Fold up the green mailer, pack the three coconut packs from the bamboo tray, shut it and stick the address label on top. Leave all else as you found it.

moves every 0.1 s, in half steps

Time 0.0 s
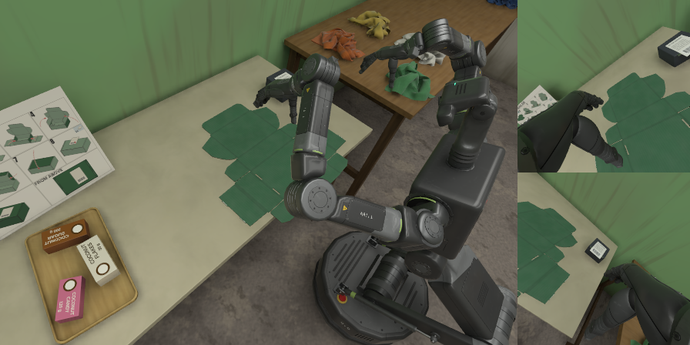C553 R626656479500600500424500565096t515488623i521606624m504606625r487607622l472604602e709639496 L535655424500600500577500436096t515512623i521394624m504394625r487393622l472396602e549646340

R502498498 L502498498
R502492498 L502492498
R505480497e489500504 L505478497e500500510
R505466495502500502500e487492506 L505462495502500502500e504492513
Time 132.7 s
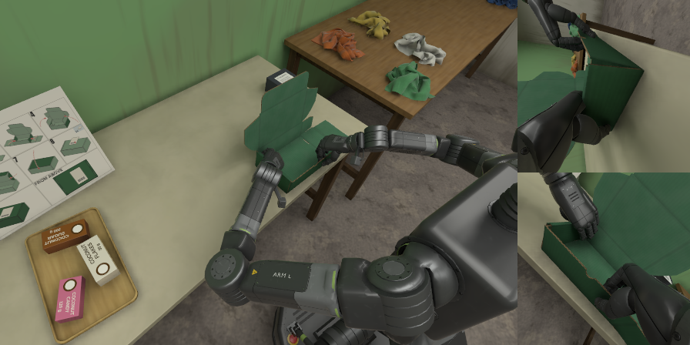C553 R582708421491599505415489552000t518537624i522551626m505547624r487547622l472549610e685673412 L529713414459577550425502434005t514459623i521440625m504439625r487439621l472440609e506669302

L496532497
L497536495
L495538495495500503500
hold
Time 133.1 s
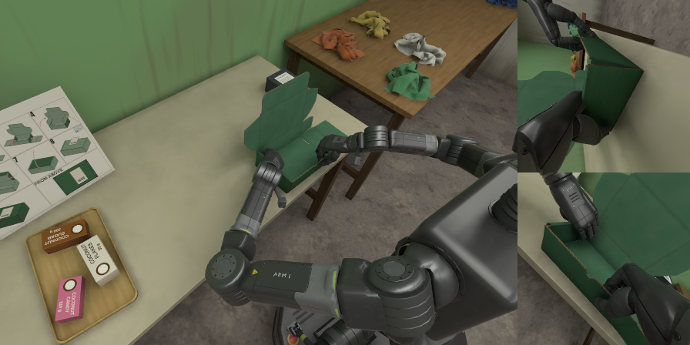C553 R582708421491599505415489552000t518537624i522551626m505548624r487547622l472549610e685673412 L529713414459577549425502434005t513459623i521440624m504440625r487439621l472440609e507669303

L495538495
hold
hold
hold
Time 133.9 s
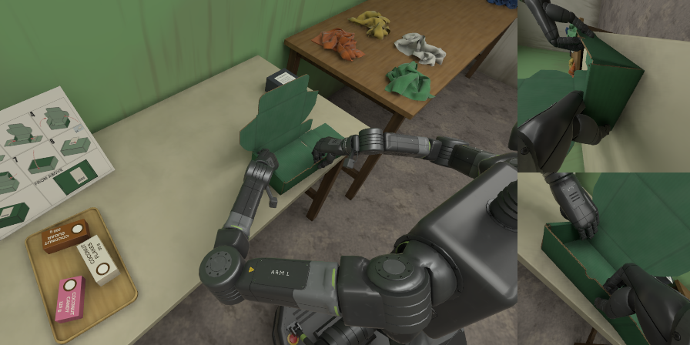C553 R577708417493600505419491557000t518537624i522551626m505548625r487547622l472549610e679675412 L523713413462578550420500439005t514459623i521439625m504439625r487439621l473440609e504665301

R440498453500516500500 L432502484502518502500
R442498453500518500500 L433502486502518502500
R444498455500518500500e418518482 L435502488502518500500
R442498455500518500500 L435502488500518500500
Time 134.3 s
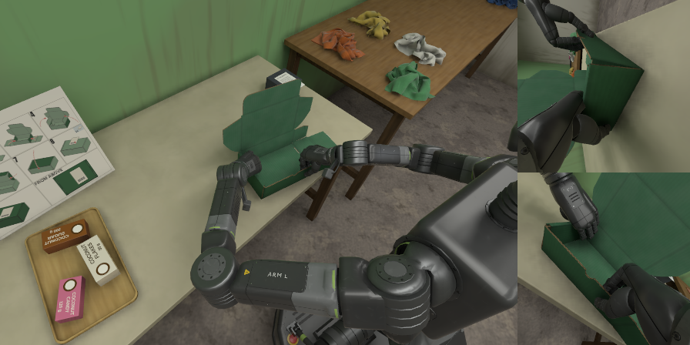C553 R563707407493600506427491568000t518537624i522551626m505548625r487547622l472549610e662681408 L510713410469577555413500451005t514459623i521439625m504439625r487439621l473440609e500660298

R442498455502518500500 L435502488500518500500
R442500455502516500500 L437502489502518500500
R444500457500516500500 L439502487502516500500
R444498457500518500500 L441502487500516502500t501486495r500501500l499501500
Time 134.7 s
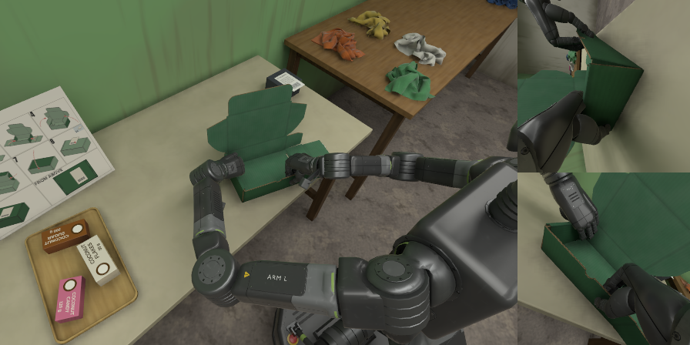C553 R550707398494600507437491577000t518537624i522551626m505548625r487547622l472549610e644684401 L497713408477577559407501462005t514459623i521439625m504439625r487439621l473440609e501661299

R444498457500518500500e421494462 L441502489500518502500
R447500460500516500500 L447502492502516500500
R469500475 L466502495502510500500
R491500491t498516494m500497498 L486502498
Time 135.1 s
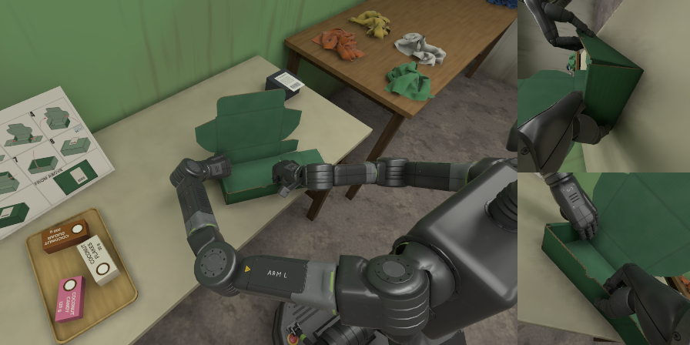C553 R541707391495600508444491582000t518538624i522551626m505548625r487547622l472549610e630683394 L489713407483577561404501472005t514458623i521439625m504439625r487439621l472440609e502661303

hold
hold
R506496501t499508497i499494498m500498499 L498500500t501493498i500505499m500503499l500501500
R504492501t501500500i500501500m500500501 L498498500t500500499i500501500m500501500r500500501l500499500
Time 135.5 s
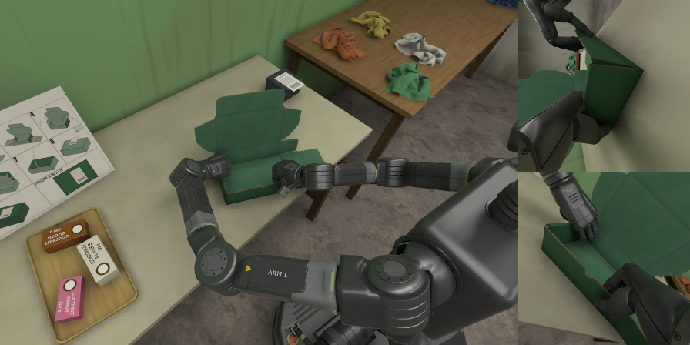C553 R541707391494600508444491582000t518537624i522552626m504548625r487547622l472549610e629683394 L489713406482577561404500472006t514459624i521438625m504438625r487439621l472439609e502661304

R504490501t500499500m500501500r500501500l500501500 L498496500500498498500t500501500i500499500m500499500r500499500
R506490501t500498500i500501501m500502500r500502500l500502500 L498494500t500502500i500499500m500498500r500498500l500498500
R506486501t499498500i500502501r500503500l500503500 L500492500502500498500t500502500i500498499m500498499r500497499l500497500
R504480501t499498500i500503501m500503500r500504500l500504500 L502486500t500503500i500498500m500498500r500497500l500497500
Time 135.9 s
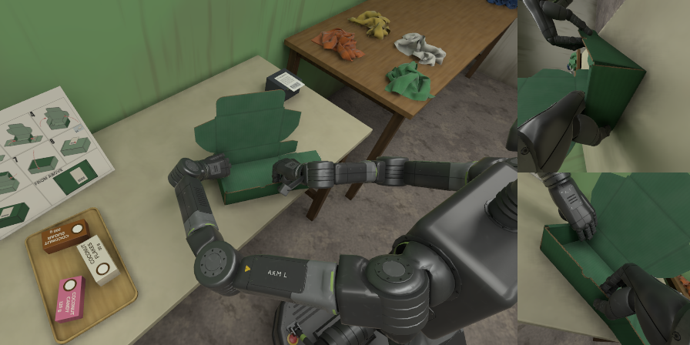C553 R541705391495600507444491582003t519534625i522554627m504550625r487550622l472552609e629682394 L488712406483577561404502471011t514461624i521436625m504436625r487436621l472437609e502661304

R502464500t498492500i500512500m500512500r500511500l499511500 L505474497t500513500i500492500m500493500r500492500l500491500
R504448501t498488500i499514499m500513500r500514500l499517500 L505460493m500494500r500494500
R506442501t498490499i499514499m500514500r500517500l500514500 L506456489498498498500t501510501i500496500m500497500r500498500e486476484
R510446501500498500500t498496500i499507499m500509500r500510500l501508500 L506454485493498495500i500501500
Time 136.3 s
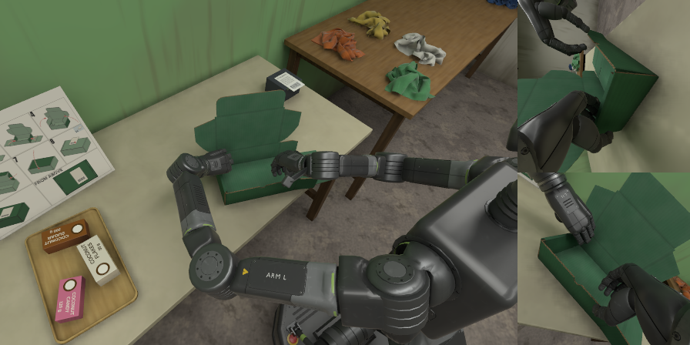C553 R541694391494600507443491582029t516523624i521569626m504566625r487567622l472568610e626679395 L489704405484578561404503471030t514474624i521429625m504430625r487430621l472428609e500658301

R520460503500496500500t499501500i500502499r500505500l501504500 L505454479484496487500m500501500r500501500
R530476504500492498500t499502500 L506454475474494482500
R534482505500490500500e521496523 L504454470471494479500
R534482505500490500500e523494524 L504456470469494477500
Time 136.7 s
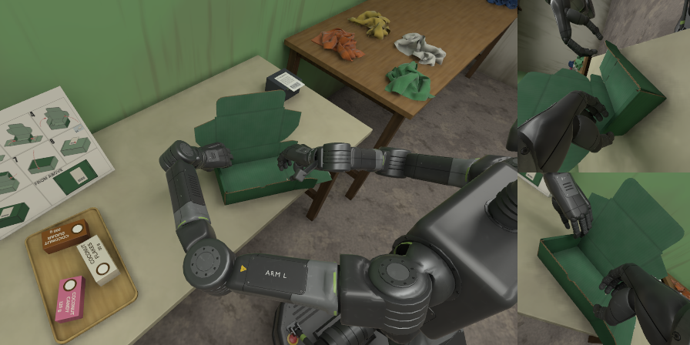C553 R547689392494600507439491579029t515525624i521569625m504569625r487569622l473571610e629678399 L490696398493589545407509466029t515475625i521431625m504431625r487431621l472428609e498651301

R534482503500492500500e524488528 L506456471469492477500
R530482502500492500500e524480532 L506456473471492479500
R520490501e515484522 L505474481482496487500
hold
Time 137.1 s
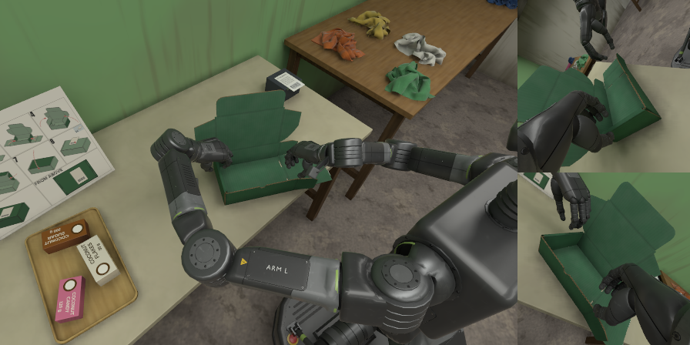C553 R552686393494600507435491576029t515525624i521569625m504569625r487569622l473571610e634675405 L491689393503596529410515460029t515475625i521431625m504431625r487431621l472428609e497646303

hold
hold
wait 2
R504498501 L504496499
R504498501 L506494499
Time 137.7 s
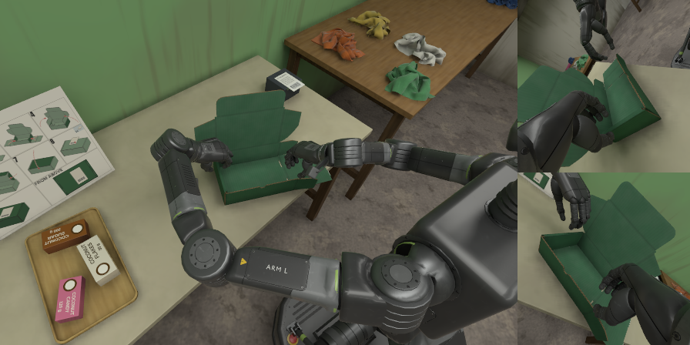C553 R552686393494600507435491576029t515525624i521569625m504569625r487569622l473571610e634675405 L491689393503596529409515460029t515475625i521431625m504431625r487431621l472428609e497646303

R504498501 L506494499
hold
hold
Rt506503500i500507500m500495500r500495500l500495500
Rt517520498i500518501m500485495r500484494l501485498
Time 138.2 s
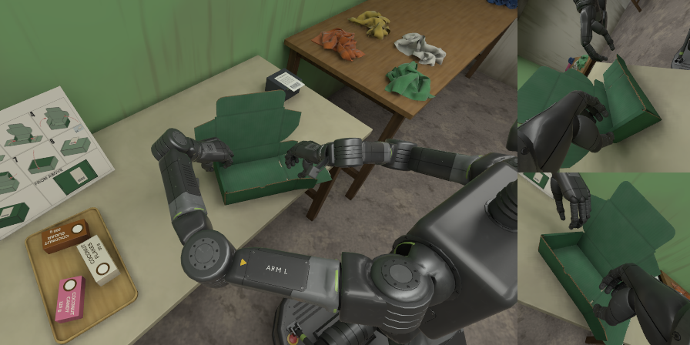C553 R552686393494600507435491576029t517525624i521571625m504568625r487568622l472570610e634675405 L491689393503596529410515460029t515475625i521431625m504431625r487431621l472428609e497646303

Rt516531490i499518501m500484493r501484494l502485497
Rt512538479i500518499m501485492r501485493l504486496
Rt506535473i502518497m501486490r502486491l505487494
Rt502527473i503518497m501487490r502486491l505488494
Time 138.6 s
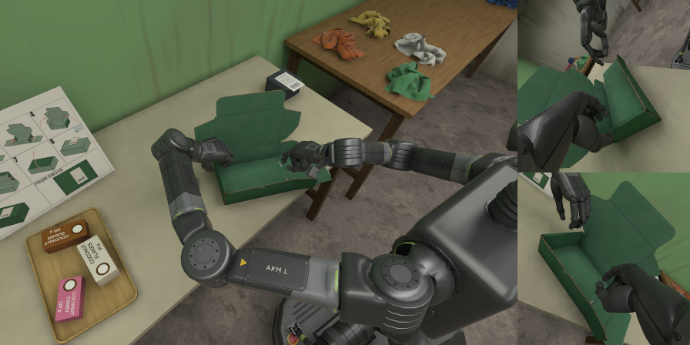C553 R552686393494600507435491576000t535567605i521596625m505547615r489547613l476550605e634675405 L491689393503596529410515460029t515475625i521431625m504431625r487431621l472428609e497646303

Rt500516482i503518495m500488489r502487490l504488493
Ri502517493m500489488r501489489l504489492
Ri501515493m500490487r501490488l504490491
Rt503500498i501514492m500491487r501491488l506492490
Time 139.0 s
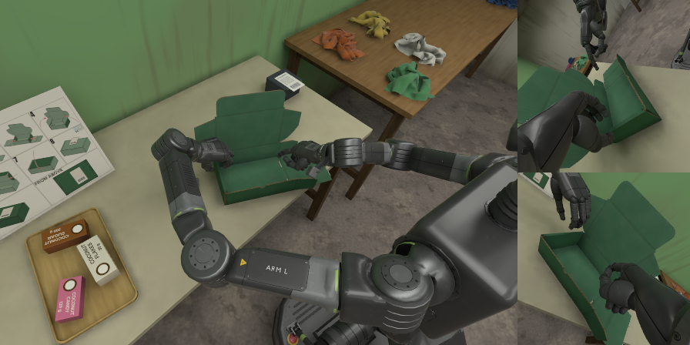C553 R552686393494600507435491576000t535584587i525619617m505531599r491531598l480533594e634675405 L491689393503596529410515460029t515475625i521431625m504431625r487431621l472428609e497646303

Rt506500497i501511492m500495489r501492487l507496493
Ri501508494m500498492r501495489l506498494
R508498501498496500500i501510492m500500494r500497491l505499495 L504496499498498500500
R533496509497486493500t500499501i501510491m500501495r500499493l504500495e534482531 L513496496496486497500
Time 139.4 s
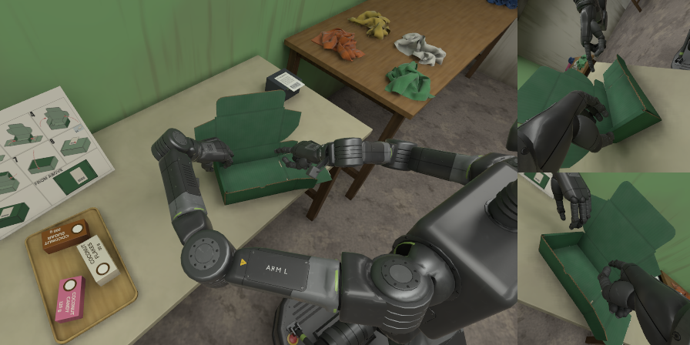C553 R552686393494600506434491575000t541584584i526633608m505527587r492524585l482528586e635675405 L491689393503596529410515459029t515475625i521431625m504431625r487431621l472428609e497646303

R562498519496474489500t499499501m500501495r500500494l504500495e563472550 L522498491496474497500
R577496524496468487500t498500501i500505494m500501495r500501495l503500495e578478546 L530498490495468495500
R578498522494468485500i500506494m500502495r500501495l503500495e578488534 L532496491495466493500
R575498523494468485500m500502495r499501495l502500495e579486528 L528496490495466493500
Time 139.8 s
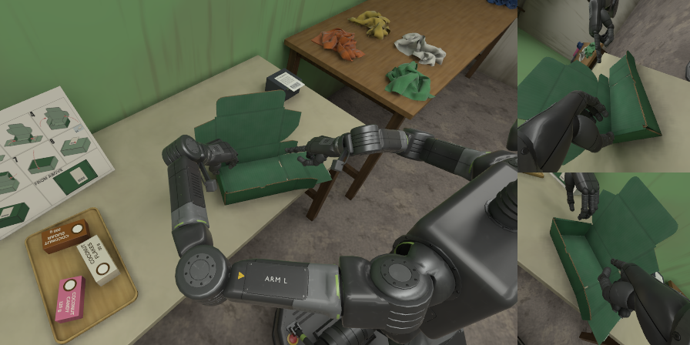C553 R567686397503600503420500560000t539583585i526639602m505528580r492524577l482527580e650670414 L496689391500597525421516440029t515475625i521431625m504431625r487431621l472428609e495646293

R575500525494468485500i501505493m500502495r499502495l502500495 L526498488495466493500
R570500533494468485500i501505494m500502495r499502496l502500495 L528498490495466495500
R564502544494468487500m500503496r499502496l502500495 L530500490493466495500
R553506563494470487500m500503496r499503496l502501495 L530500490493464493500
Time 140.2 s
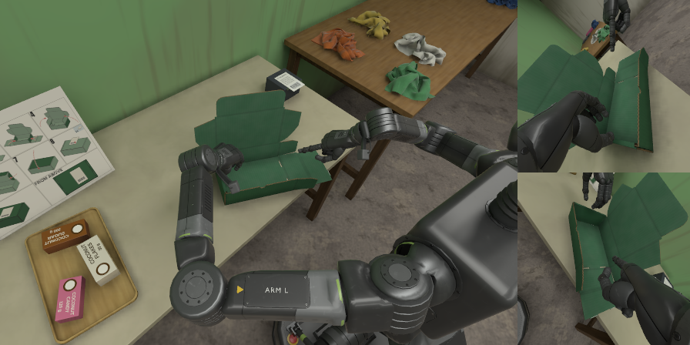C553 R582687404513599501408511538000t539584586i527645596m505531573r492526571l482527575e667666419 L502689389498598520440515421029t515475625i521431625m504431625r487431621l472428609e494644285

R543508579494472487500i500500499m500503496r499503496l502501495 L530500490495464493500
R531510592496472487500m500503496r499503496l502501495e536484505 L528502490495466493500e497484477
R524512597496474489500i500498502m500503496r499503496l501501496e519488505 L526502490495466493500
R524512599496474489500m500503496r499503497l501501496 L528502490495466493500
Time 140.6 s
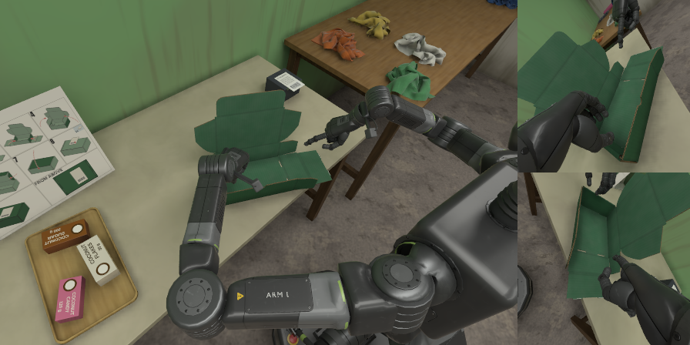C553 R589689423522598500404522518000t539584586i527644595m505536568r491531565l482528569e675662420 L507690387498599516463514408029t515475625i521431625m504431625r487431621l472428609e494641280

R525510601498474490500m500504496r500503497l501502496 L528504490495466495500
R526512599498474490500r500504497l501502496 L528504490495466495500
R524512599498474490500r499504497l501502496 L528506490493466493500
R522512598498474490500r499504497l500502496 L528506490493466493500
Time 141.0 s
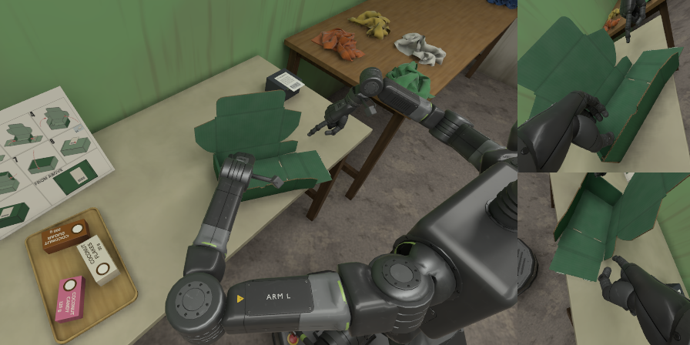C553 R595692445530596502404530499000t539584586i527643597m505540564r491535560l481530564e674658422 L513691385499599511488511401029t515475625i521431625m504431625r487431621l472428609e494641279

R521512592498476490500m500501500l500502496 L524504491495468493500
R514506557499484494500l500502497 L515500494499480496500
R508500517l500502497
Rl500503497
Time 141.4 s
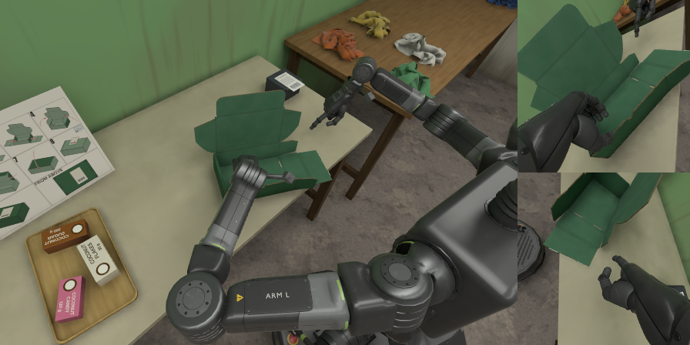C553 R597694458534594504407534487000t539584586i527643597m505540564r490538558l480533559e668655424 L516692384500600509503509400029t515475625i521431625m504431625r487431621l472428609e494642279

Rl500503497
Rl500503497
Rl499503497
R500500500
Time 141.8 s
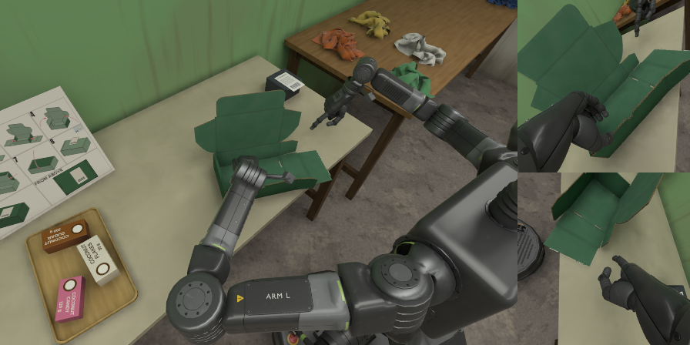C553 R598694458534594504407534487000t539584586i527643597m505540564r490538558l479537555e669655424 L516692383500600509503509400029t515475625i521431625m504431625r487431621l472428609e494642279

L500498498
R500498498
R500498498
hold
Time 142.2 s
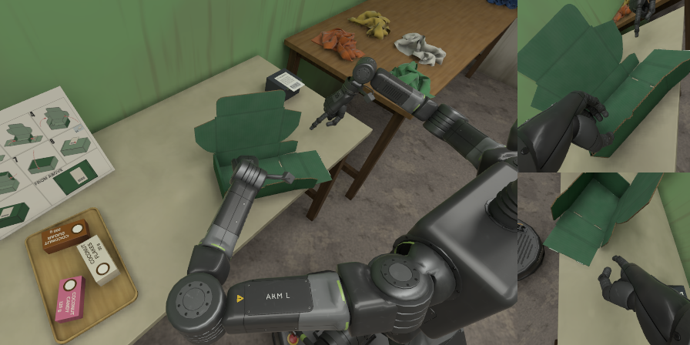C553 R597694458534594504407534488000t539584586i527643597m505540564r490538558l479538554e668655424 L516692383500600509503509400029t515475625i521431625m504431625r487431621l472428609e494642279

hold
L500516498
L500534498
L500542498
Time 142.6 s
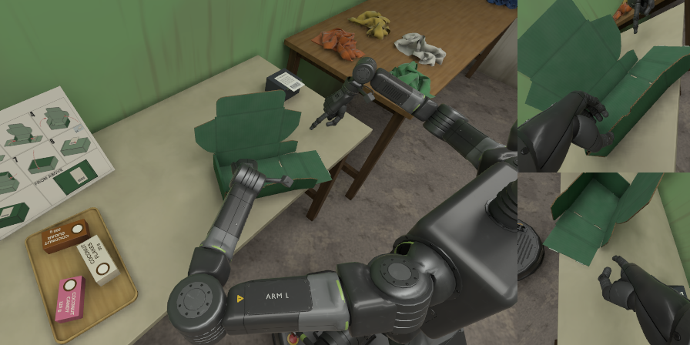C553 R597694458534594504407534488000t539584586i527643597m505540564r490538558l479538554e668655424 L516697383501600509503509400029t515475625i521431625m504431625r487431621l472428609e494644279

L502540498e502510502
L502538498
L500534500
L500522498
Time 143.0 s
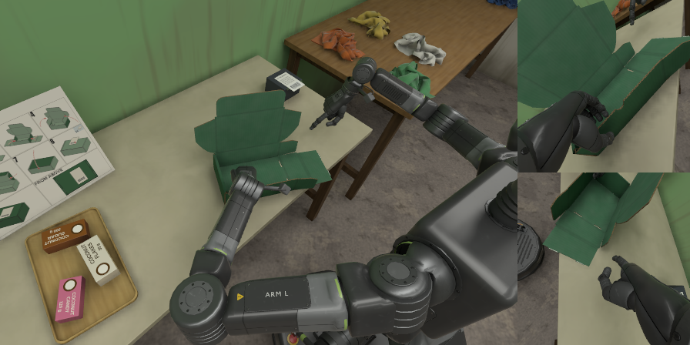C553 R597694458534594504407534488000t539584586i527643597m505540564r490538558l479538554e668655424 L516705383501600509503509400029t515475625i521431625m504431625r487431621l472428609e495646280

hold
L502500498
hold
Lt500497500i500502500m500503500r500502500l500503500
Lt500494500i500504500m500505500r500505500l500505500
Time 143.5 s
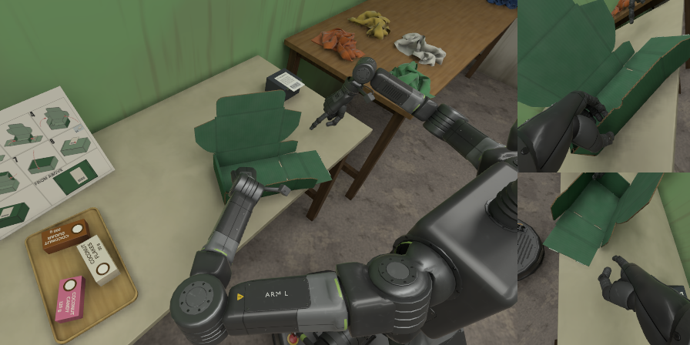C553 R597694458534594504407534488000t539584586i527643597m505540564r490538558l479538554e668655424 L516706383501600509503509400028t515474625i521431625m504432625r487431621l472429609e495647280

Lm500505500l500505500
Lt500495500i500504500m500505500r500505500l500506500
Lt500495500i500504500m500505500r500505500l500506500
Lt500495500i500504500m500505500r500505500l500506500
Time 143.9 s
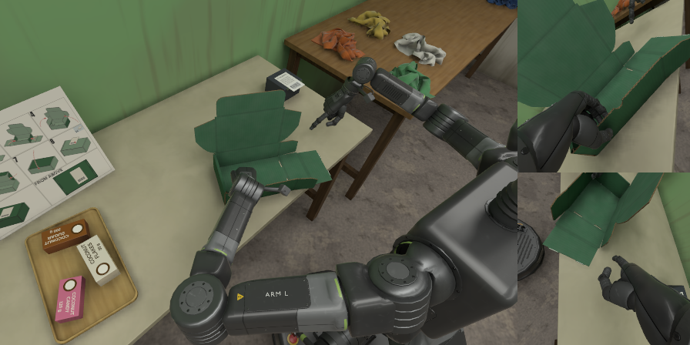C553 R597694458534594504407534488000t539584586i527643597m505540564r490538558l479538554e668655424 L516706383501600509503509400015t515468625i521437625m504439625r487438621l472437610e495647280

Lt500495500i500504500m500505500r500505500l500506500
Lt500495500i500504500m500505500r500505500l500506500
Lt500494500i500504500m500505500r500505500l500506500
Lt500494500i500504500m500505500r500505500l500505500
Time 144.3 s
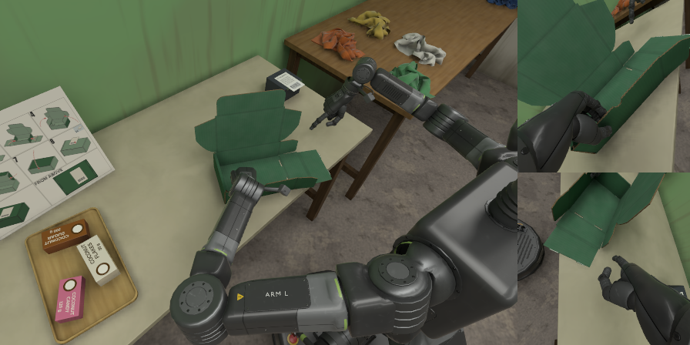C553 R597694458534594504407534488000t539584586i527643597m505540564r490538558l479538554e668655424 L516706383501600509503509400004t515462625i521442625m504445625r487444622l472444610e495647280

Lt500495499i500504500m500505500r500505500
Li500501500m500500499
Lt502481493i499508497m500503498
Lt504467483i499516492m501508495
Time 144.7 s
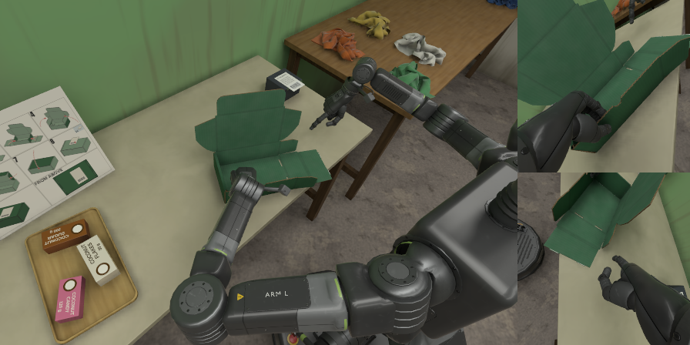C553 R597694458534594504407534488000t539584586i527643597m505540564r490538558l479538554e668655424 L516706383500600509503509400000t515459625i521443626m504447625r487449622l472447610e495647280

Lt506459475i498522489m501512494
Lt505462476i498523489m501512493
Lt504463477m500513493r500501500l500501500
hold
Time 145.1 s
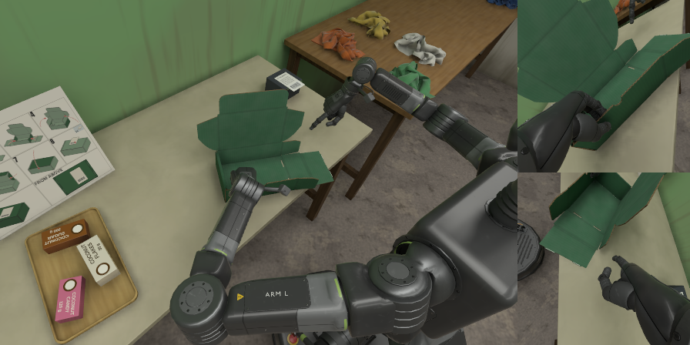C553 R597694458534594504407534488000t539584586i527643597m505540564r490538558l479538554e668655424 L516706383500600509503509400000t517456624i522443625m504446625r487449622l472447610e495647280

Lr501507497
hold
hold
L500502500i498524488r501503498
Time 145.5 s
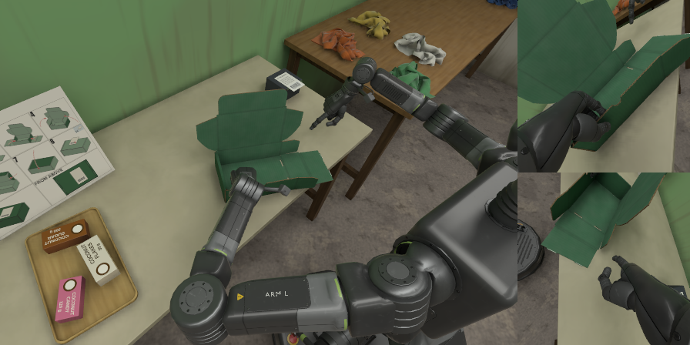C553 R597694458534594504407534488000t539584586i527643597m505540564r490538558l479538554e668655424 L516706383501600509503509400000t516456624i522443625m501448625r487451621l472448610e495647280

L499510504
L499518506
L499524506t504463478i500523489m504513493r501505498
L499526504
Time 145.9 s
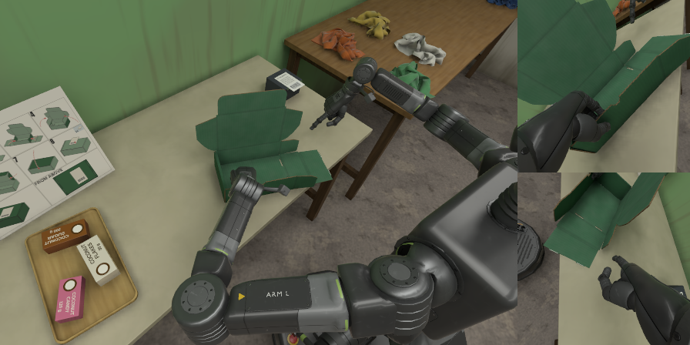C553 R598694457534594505407534488000t539584586i527643597m505540564r490538558l479538554e668655424 L516706384500599511503511401000t515456624i520443625m502448625r487451621l472448610e495648281

L500526502496498499500t506462476i500521490m503510495
L500526500
L500526500
hold
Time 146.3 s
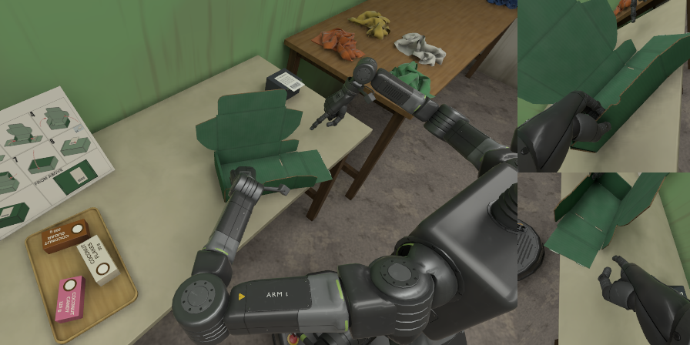C553 R598694457534594505407534488000t539584586i527643597m505540564r490538558l479538554e668655424 L515706385500599510503510401000t516456624i521443625m504447625r487451621l472448610e495648281

R485514508501496496500
R459538520501490492500 L500528500
R436554521502486488500 L502526500
R426556509502486488500
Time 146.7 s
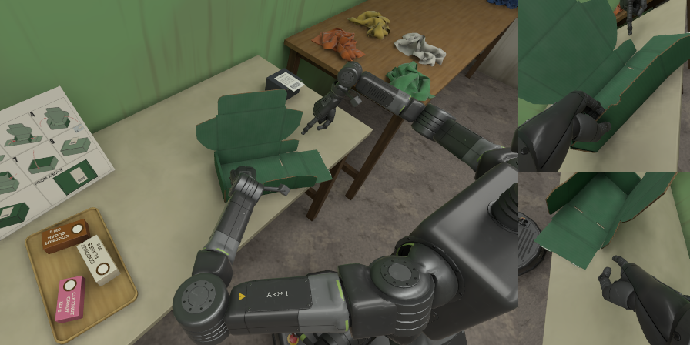C553 R589702460539592508410540481000t539584586i527643597m505541564r490538558l479538554e657655423 L515707385500599510503510401000t516456624i521443625m504447625r487451621l472448610e495648281

R424550497503486490500 L500524500
R425542485503488492500
R450524472503492492500 L502522500
R494502459503500490500
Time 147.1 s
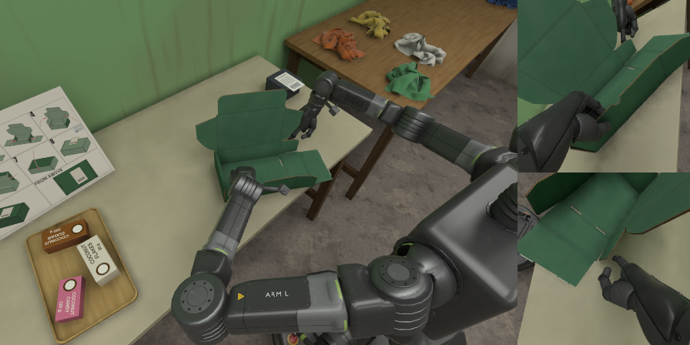C553 R576709455545589512415546476000t539584585i527643597m505541564r490538558l479538554e639654419 L515706385500599510503510401000t517456624i522443625m504447625r487451621l472448610e495648281

R524490449503510490500
R526486445501516494500
R517490440498520498500
R509490439500524498500e534514503
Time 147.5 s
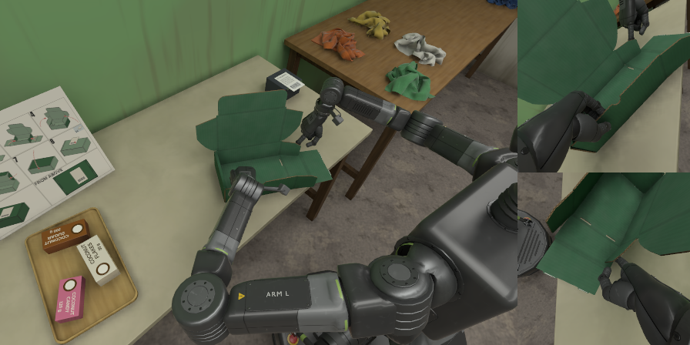C553 R581706443549587507414550487000t539584585i526643597m505541564r490538558l479538554e649659420 L515706385500599510503510401000t516456624i522443625m504447625r487451621l472448610e495648281

R499494437500526498500e520512499
R489496436498526500500i502501499
R479496438498528502500
R468496443498530500500i504501498
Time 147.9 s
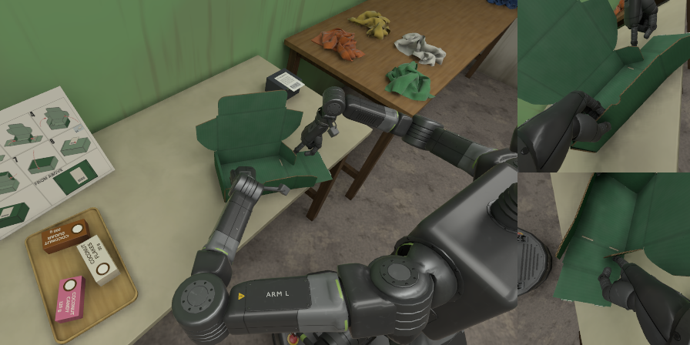C553 R578705429550587497414550506000t539584585i526643597m505541564r490538558l479538554e651662419 L515706385500599510503510401000t516456624i522443625m504447625r487451621l472448610e495648281

R461494450498532500500
R458492455498534500500i504502498
R457490461500536500500i502502498
R457488465500538500500i499501499
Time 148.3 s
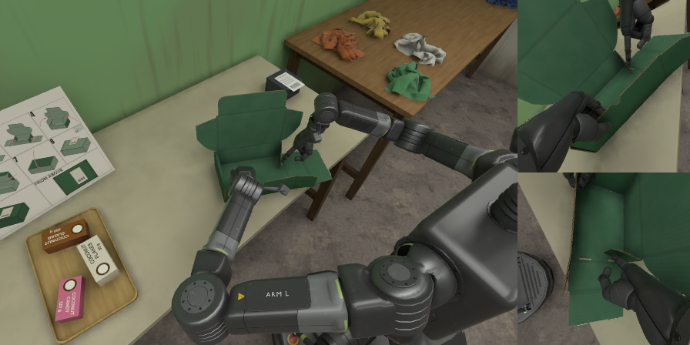C553 R570704418548586484418551528000t539584585i529644597m505541564r490538558l479538554e644664416 L515706385500599510503510401000t517456624i522443625m504447625r487451621l472448610e495648281

R457486473500538502500i496502497
R456488481500538502500i495505493e464482495
R456490485500536500500i495505493e464472499
R455490487500536500500i497505493 Lm501511494r501503498
